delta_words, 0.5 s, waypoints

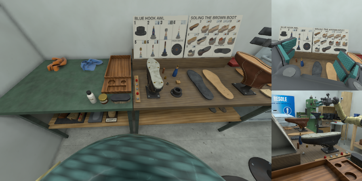R 498 128 369, -10 14 99, 97 25 6, 112. Camera 501, 0 75 66, 100 0 0

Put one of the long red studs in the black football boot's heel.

R left 38 down 16 away 3 tipnear 2 ccw 1 tipright 3 close 60
